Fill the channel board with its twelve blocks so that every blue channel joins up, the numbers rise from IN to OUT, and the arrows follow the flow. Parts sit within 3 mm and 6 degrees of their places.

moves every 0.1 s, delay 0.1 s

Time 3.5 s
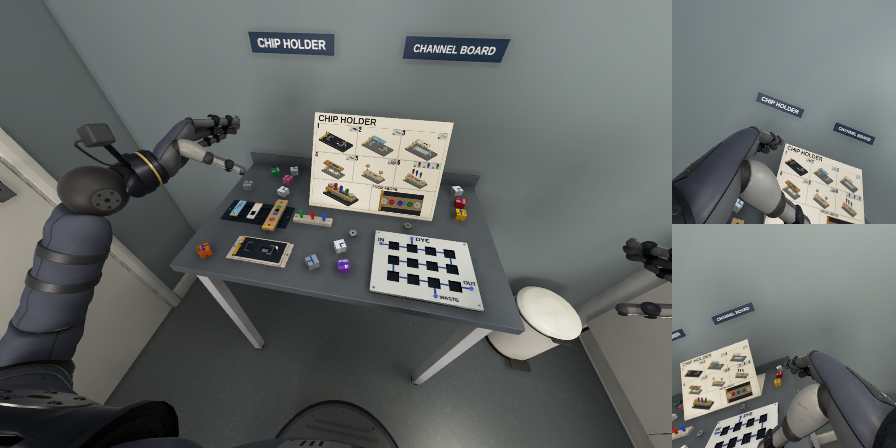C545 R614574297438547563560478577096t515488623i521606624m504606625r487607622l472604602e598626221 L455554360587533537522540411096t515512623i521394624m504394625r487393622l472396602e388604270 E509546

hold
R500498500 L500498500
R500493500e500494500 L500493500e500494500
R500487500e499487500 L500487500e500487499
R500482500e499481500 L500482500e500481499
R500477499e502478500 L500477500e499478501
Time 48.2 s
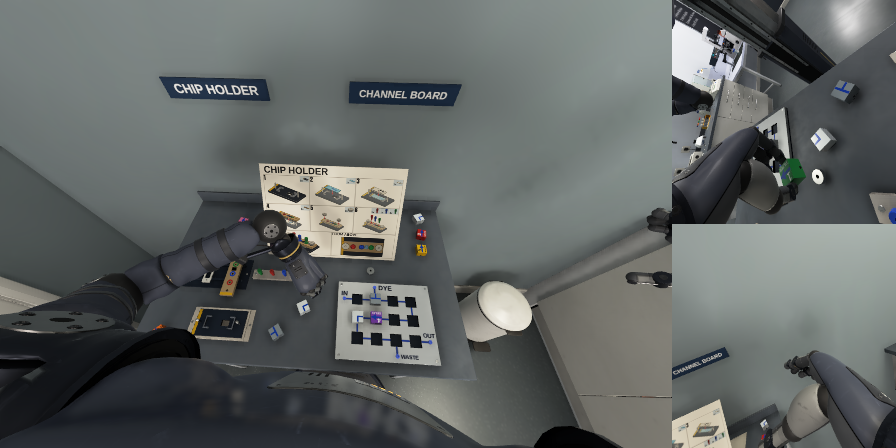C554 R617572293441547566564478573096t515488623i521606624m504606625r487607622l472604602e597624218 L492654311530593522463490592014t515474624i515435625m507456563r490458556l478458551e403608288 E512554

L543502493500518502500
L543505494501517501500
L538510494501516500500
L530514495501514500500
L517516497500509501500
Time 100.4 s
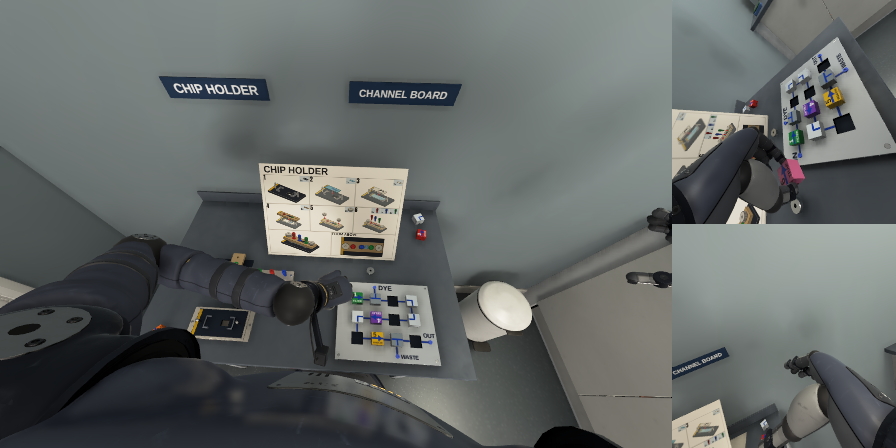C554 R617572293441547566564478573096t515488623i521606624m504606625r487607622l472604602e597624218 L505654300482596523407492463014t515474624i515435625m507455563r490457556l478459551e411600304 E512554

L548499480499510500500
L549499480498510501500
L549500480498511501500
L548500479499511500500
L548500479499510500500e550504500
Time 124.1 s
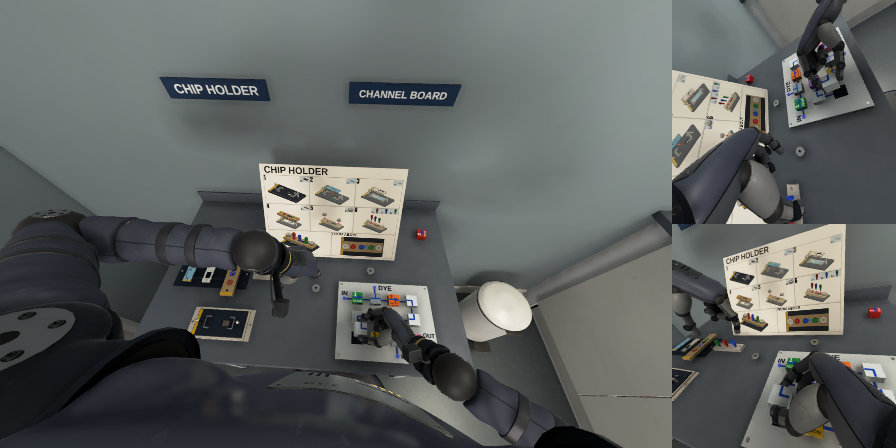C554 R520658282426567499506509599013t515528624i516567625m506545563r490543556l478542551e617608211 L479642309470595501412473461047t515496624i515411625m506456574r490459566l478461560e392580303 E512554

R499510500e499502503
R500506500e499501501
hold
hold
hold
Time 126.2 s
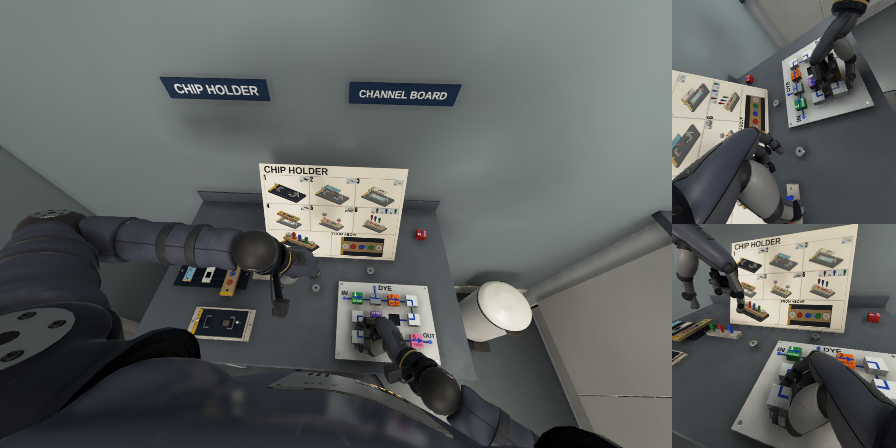C554 R519667281435576506508499600015t515525625i516567625m506545563r490543556l478542551e609612204 L479642309470595501412473461047t515496624i515411625m506456574r490459566l478461560e392580303 E512554

Rt500497500i500504500
Rt500496500i500504500m500499505r500498504l500499502
Rt500497500i499502500m500499506l500498506
Ri499501500m500500507r500498507l501497508
Rm500500506l500499510
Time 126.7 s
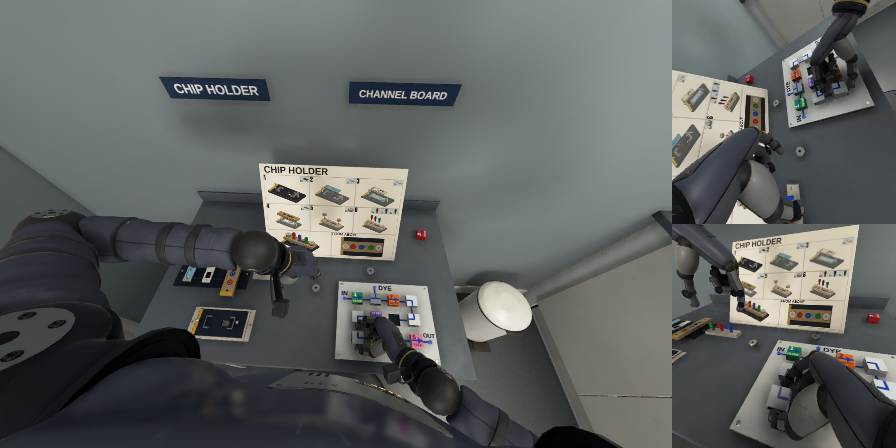C554 R519667281436577506507498600022t515521624i516572625m506544567r490541558l479540551e609612203 L479642309470595501412473461047t515496624i515411625m506456574r490459566l478461560e392580303 E512554

R500498500m500500505l500500509
R500490500r500500502l499500507
R503479506499500500500m500500502r500500502l499501506
R508470512499501496500t500498500i500502500l500500501
R515473522498501492500t500496500i500504500r500500502l500501498e516495529
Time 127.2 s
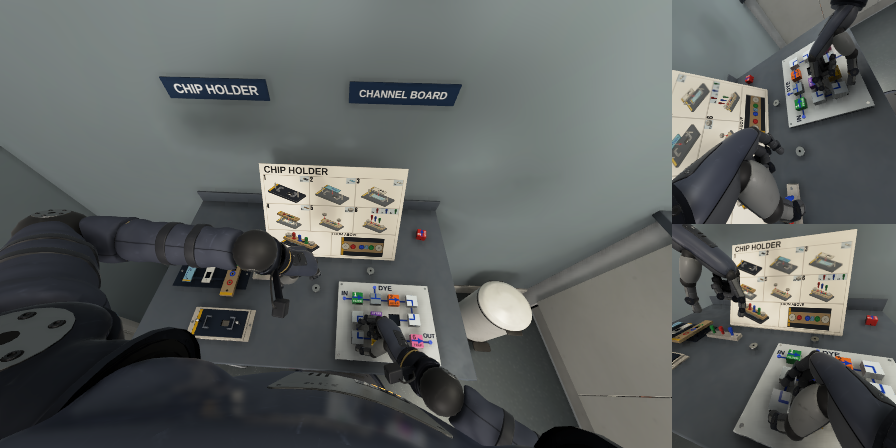C554 R520662281436577506508499600023t515520624i515573625m506544573r490541564l479539563e610611204 L479642309470595501412473461047t515496624i515411625m506456574r490459566l478461560e392580303 E512554

R522481533497501490500l501500496
R527490540497501488500
R528495542497501487500
R528498542498501487500l500500499
R527498541498502487500
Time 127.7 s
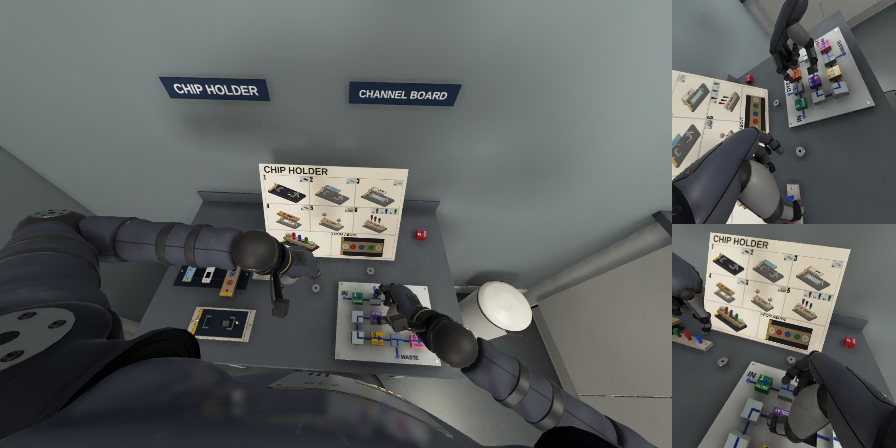C554 R532654299453588503510502599028t515517624i515577625m506544574r490541566l479539560e617610222 L479642309470595501412473461047t515496624i515411625m506456574r490459566l478461560e392580303 E512554

R527499541498502487500
R528499541498502487500e500496534
R528500541498502487500e499495534
R528500541498502487500e497495532
R527499541498502487500
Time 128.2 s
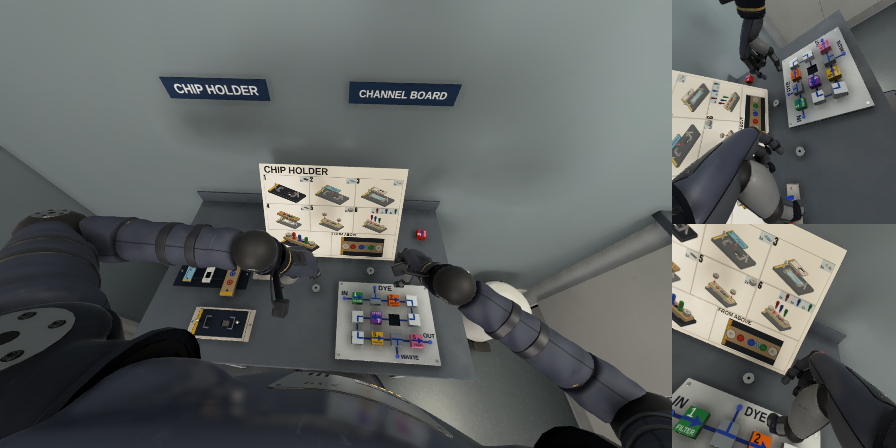C554 R549654321476597500515504599029t515517624i515577625m506544574r490541566l479539560e617608241 L479642309470595501412473461047t515496624i515411625m506456574r490459566l478461560e392580303 E512554

R527499541499502487500
R527499541499502487500
R528500541499502487500
R528501541499502487500
R527502541499502487500e489491530
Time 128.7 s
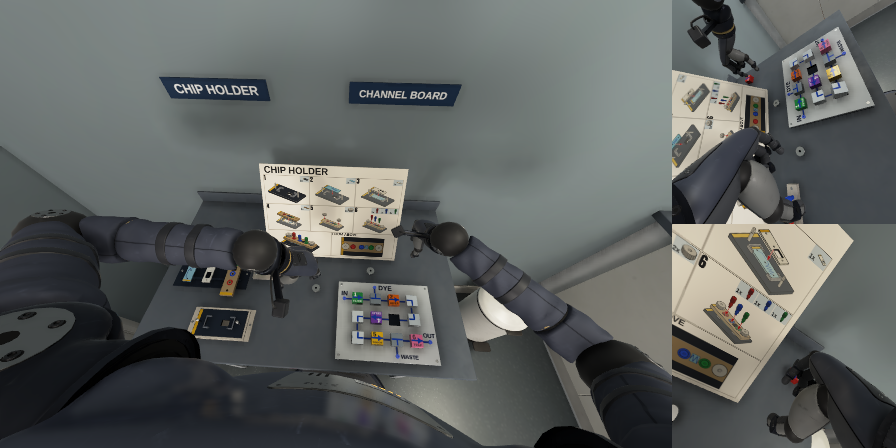C554 R565654344499600497519503598029t515517624i515577625m506544574r490541566l479539560e613606258 L479642309470595501412473461047t515496624i515411625m506456574r490459566l478461560e392580303 E512554

R524505536499502487500
R520509531500502487500
R513513521500501490500
R507514511500501494500
R503512504500500496500
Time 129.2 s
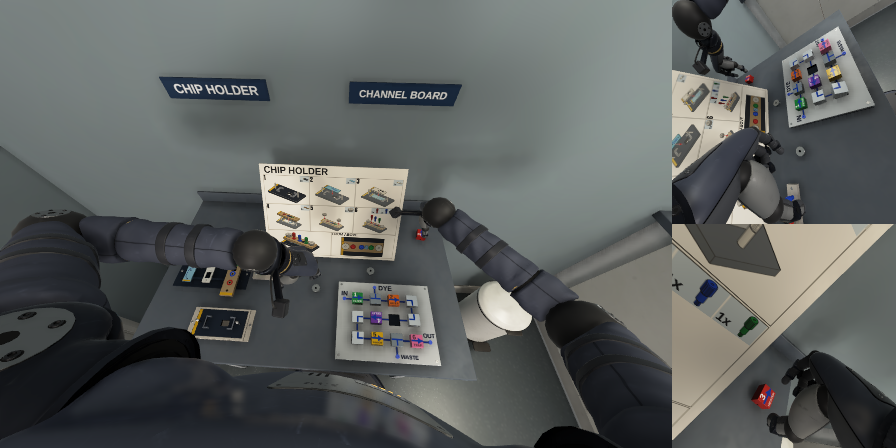C554 R578657362522597494523501597029t515517624i515577625m506544574r490541566l479539560e605603272 L479642309470595501412473461047t515496624i515411625m506456574r490459566l478461560e392580303 E512554

R501508501
R500504500
R500502499
hold
hold
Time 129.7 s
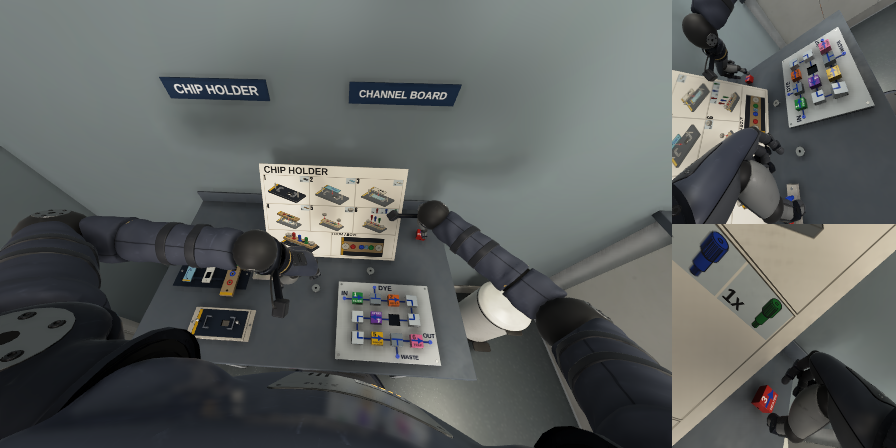C554 R579661363525597494523500597029t515517624i515577625m506544574r490541566l479539560e603604273 L479642309470595501412473461047t515496624i515411625m506456574r490459566l478461560e392580303 E512554

R500506500
R500512500
R500515500500501500500
R500513500t500504500i500496500
R499510500t500505500i500495500
